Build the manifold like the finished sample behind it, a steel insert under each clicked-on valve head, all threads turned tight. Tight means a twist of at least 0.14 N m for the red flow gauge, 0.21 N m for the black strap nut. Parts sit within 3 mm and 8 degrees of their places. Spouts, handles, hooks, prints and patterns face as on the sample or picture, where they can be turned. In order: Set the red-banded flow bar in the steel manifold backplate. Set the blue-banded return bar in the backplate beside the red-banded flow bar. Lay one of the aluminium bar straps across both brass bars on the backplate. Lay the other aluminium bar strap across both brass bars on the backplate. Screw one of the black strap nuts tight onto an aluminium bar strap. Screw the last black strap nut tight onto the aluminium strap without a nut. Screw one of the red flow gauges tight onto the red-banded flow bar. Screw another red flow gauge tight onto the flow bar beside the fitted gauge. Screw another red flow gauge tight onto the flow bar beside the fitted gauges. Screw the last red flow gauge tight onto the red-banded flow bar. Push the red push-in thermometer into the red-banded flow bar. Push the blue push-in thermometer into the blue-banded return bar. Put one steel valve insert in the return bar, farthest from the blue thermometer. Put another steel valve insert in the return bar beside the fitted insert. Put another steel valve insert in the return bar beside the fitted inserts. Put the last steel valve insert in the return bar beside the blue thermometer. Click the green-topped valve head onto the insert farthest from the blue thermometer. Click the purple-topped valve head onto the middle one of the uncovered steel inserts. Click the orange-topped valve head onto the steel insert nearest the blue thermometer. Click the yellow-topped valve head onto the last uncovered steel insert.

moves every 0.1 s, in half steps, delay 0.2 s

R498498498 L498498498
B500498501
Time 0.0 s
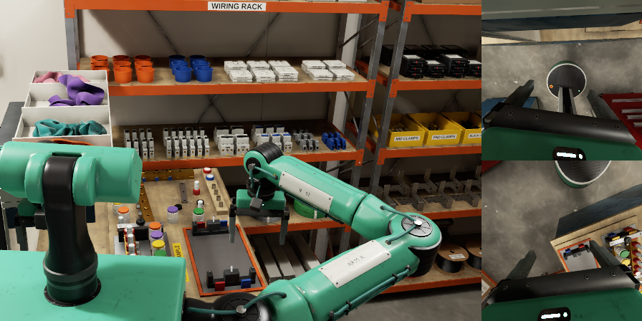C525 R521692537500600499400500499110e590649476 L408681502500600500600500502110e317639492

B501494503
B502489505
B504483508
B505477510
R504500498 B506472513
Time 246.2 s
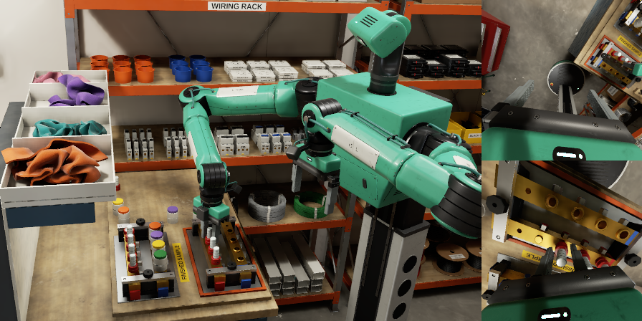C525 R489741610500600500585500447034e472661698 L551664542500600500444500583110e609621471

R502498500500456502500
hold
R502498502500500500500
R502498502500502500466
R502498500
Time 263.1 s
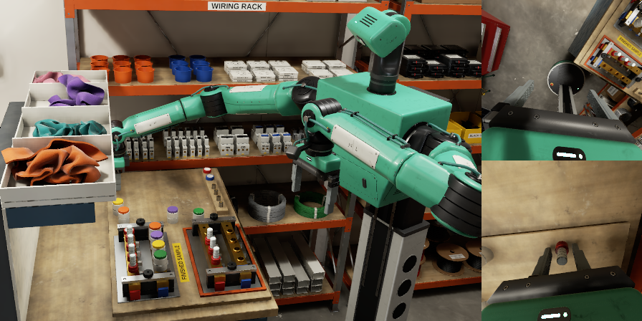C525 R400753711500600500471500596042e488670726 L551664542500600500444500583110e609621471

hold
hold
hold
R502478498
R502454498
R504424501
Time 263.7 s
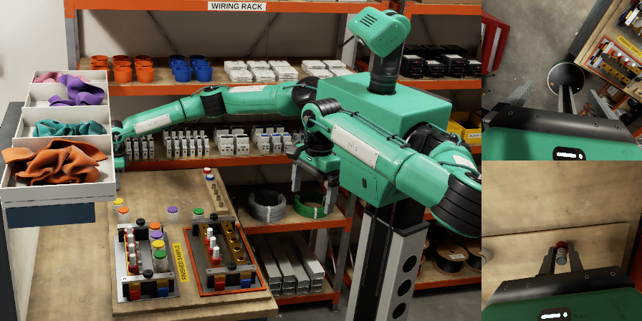C525 R400752711500600500471500596025e488669726 L551664542500600500444500583110e609621471

R509410497
R520424485500494500500
R535452469500484500500
R554476448500474500500
R569490432500466500500
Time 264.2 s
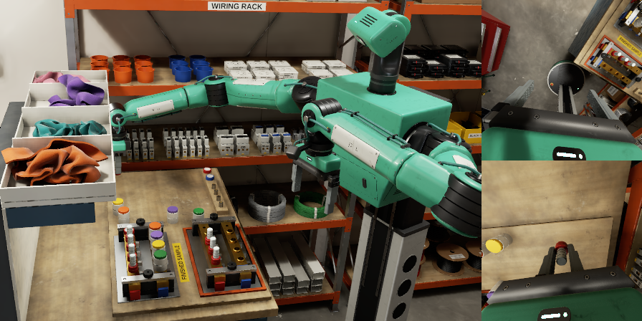C525 R403735707499600500465500594025e491661734 L551664542500600500444500583110e609621471

R578496425500464498500
R580494423500462498500
R580492423498462500500
R578488423498462500500
R580486423500462498500
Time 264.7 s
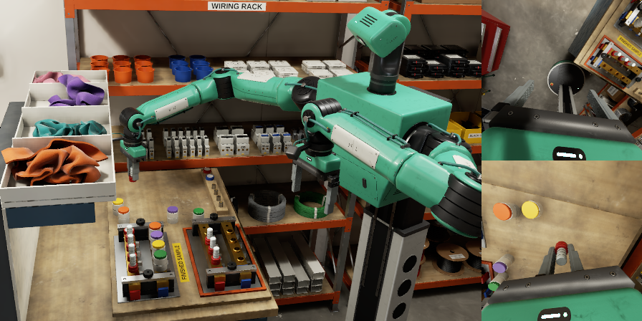C525 R422733688499600500437499577025e497656741 L551664542500600500444500583110e609621471

R578484423500462498500
R578484423500462500500
R578484423498462500500
R578484423500464500500
R578484423500464500500e483512481
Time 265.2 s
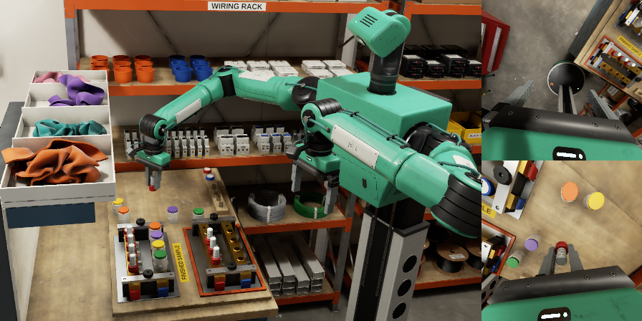C525 R441730670499600500416499554025e497655741 L551664542500600500444500583110e609621471

R578484425500464500500
R578482425500462498500
R578484425500462498500
R578484423500462500500
R578486425500464500500
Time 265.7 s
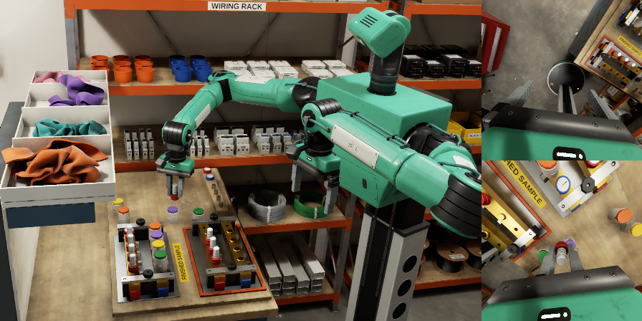C525 R461726649500600500402500522025e493659737 L551664542500600500444500583110e609622471

R578486425500464500500
R576488426500464500500
R571494430500466500500
R554520448500474500500e477532448
R535544467498484498500
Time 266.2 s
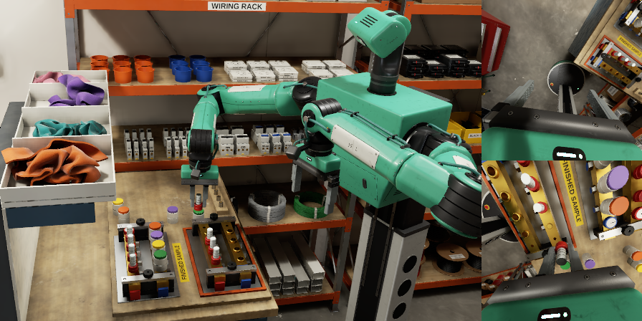C525 R482723627499600500401499485025e484670720 L551664542500600500444500583110e609621471

R516550486498492498500
R507542497
R502524500
hold
hold
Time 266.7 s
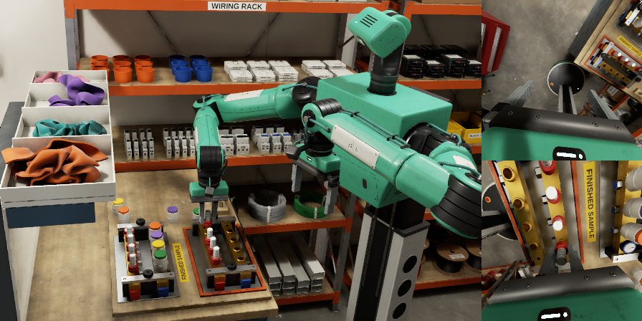C525 R487734623500600500403500477025e483676715 L551664542500600500444500583110e609621471

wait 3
R502498502
hold
R502498502
hold
hold
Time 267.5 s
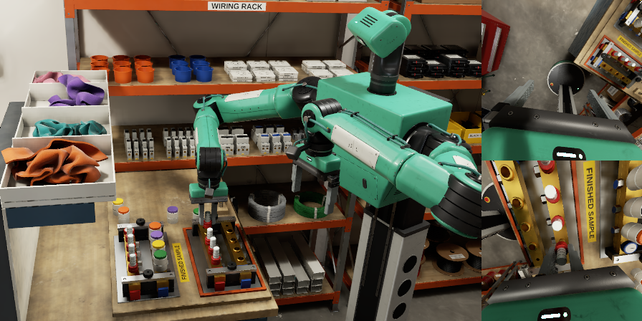C525 R487734623500600500403500477025e483676716 L551664542500600500444500583110e609621471

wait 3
R502510500
R502520500
R502524500
R500520500
R502514498
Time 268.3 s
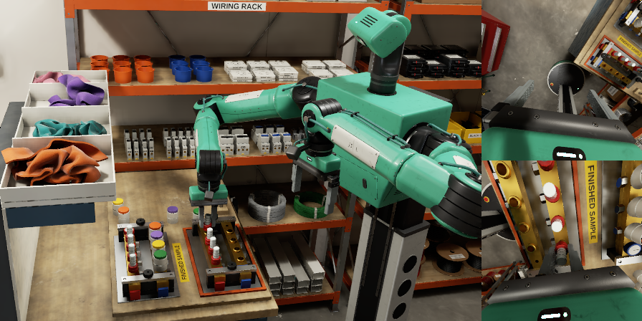C525 R487737623501600500403500477025e484676716 L551664542500600500444500583110e609621471

R502510498
hold
hold
hold
R504500501500542500500
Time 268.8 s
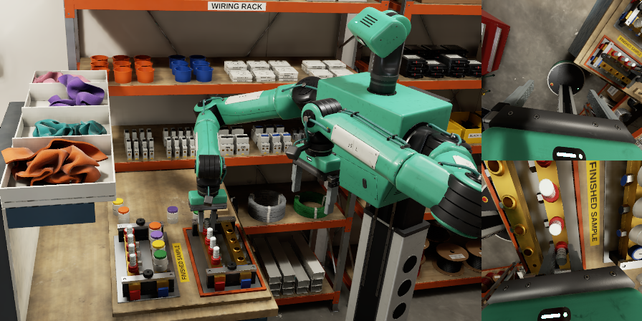C525 R486740623500600500403500477025e484678716 L551664542500600500444500583110e609621471

R504500501500584500500
R504500501500600498500
R504500501500604498500
R502500500500604498500
R502500500500602498500e504512499
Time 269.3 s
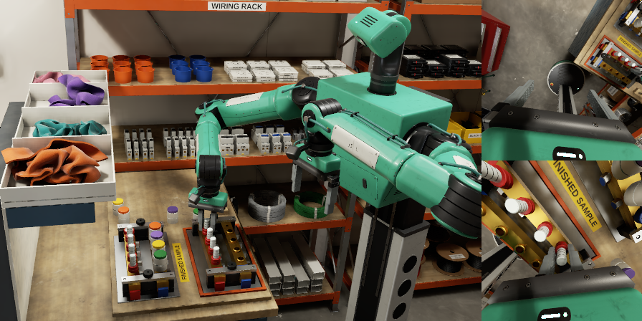C525 R487740623500600500406500535025e485680716 L551664542500600500444500583110e609621471

R502500500500604498500
R502500502498604498500
R502500502498602498500
R502498502498602498500
R502498502498602498500
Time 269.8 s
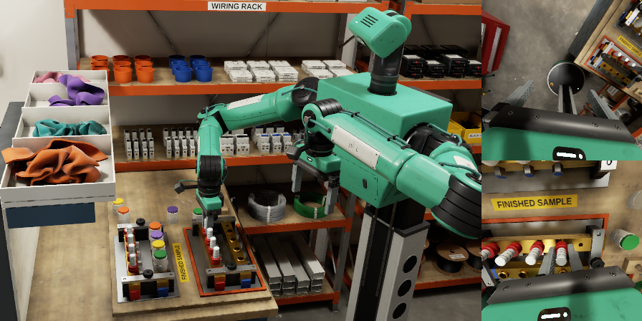C525 R487740623500600500483500599025e488686715 L551664542500600501444500583110e609621471

R502498502498604498500
R500498502500604498500
R500498502500604500500
R501498504500604500500e510520498
R501498504500594498500
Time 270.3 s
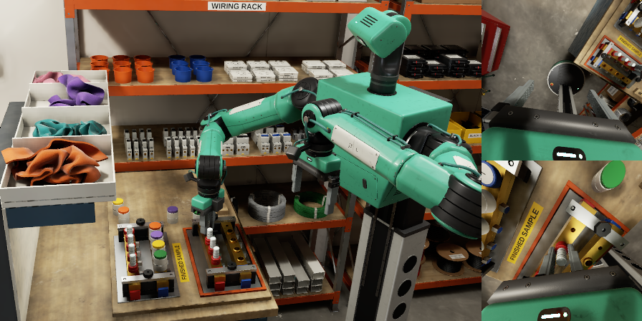C525 R487740622500600500571500571025e491692715 L551664542500600500444500583110e609621471

R501498504500560498500
hold
R501498504500504500500
hold
hold
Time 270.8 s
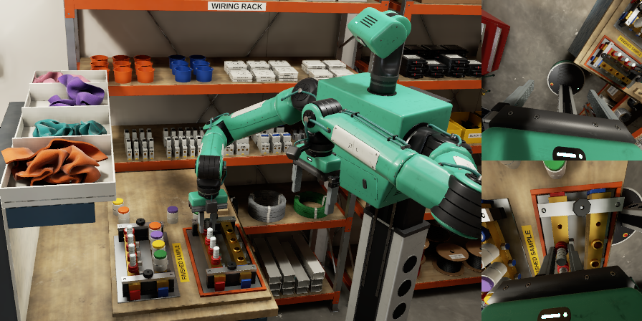C525 R487740622500600500595500532025e493694715 L551664542500600500444500583110e609621471

R501498504500498500510
R501498504500498500509
hold
hold
R502500500502492500500
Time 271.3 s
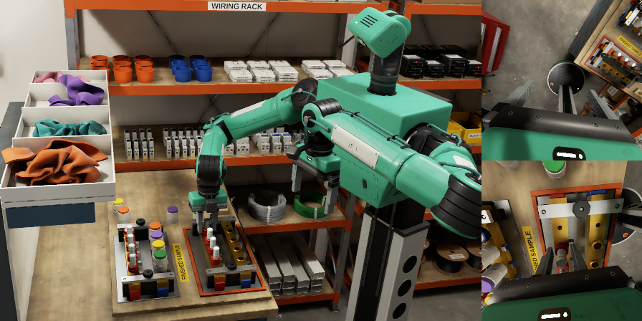C525 R487740623500600500595500532034e493694715 L551664542500600500444500583110e609622471

R502500500502454500500
R502498500500414500500
R502496500500394500500
R502498500500388502500
R502498500500388502500
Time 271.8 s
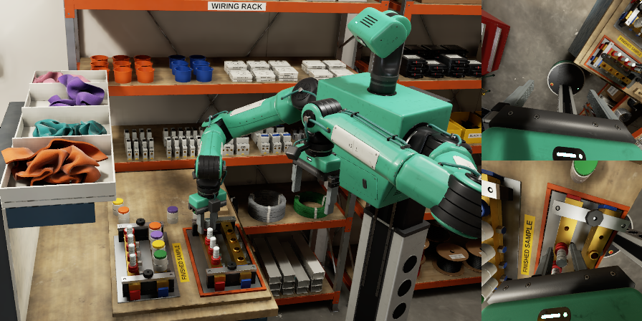C525 R487740623501600500565499576034e491691715 L551664542500600500444500583110e609622471

R502498500500390500500
R502498500500390500500
R502498500498390502500
R502498500498390502500
R504498503500388500500
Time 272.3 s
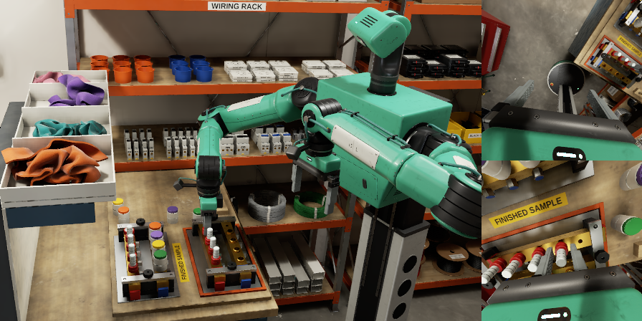C525 R487740623501600500479500598034e488686715 L551664542500600500444500583110e609622471

R502498500500388500500e486476496
R502498500500390502500
R502498500500388502500
R502498500500388502500
R502498500500390500500
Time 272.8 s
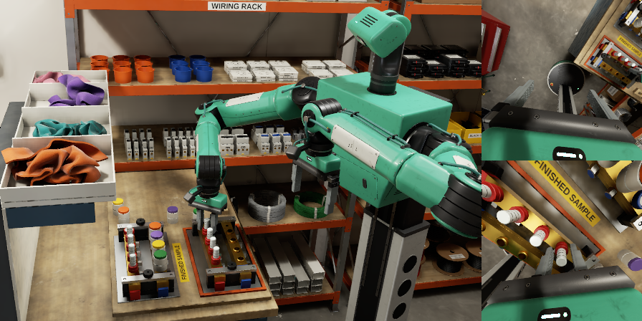C525 R487740623500600500403500522034e485680715 L551664542500600500444500583110e609621471

R504498501500388500500
R502498500500388502500
R502498500500390502500
R502498500500390500500
R502498500500390500500
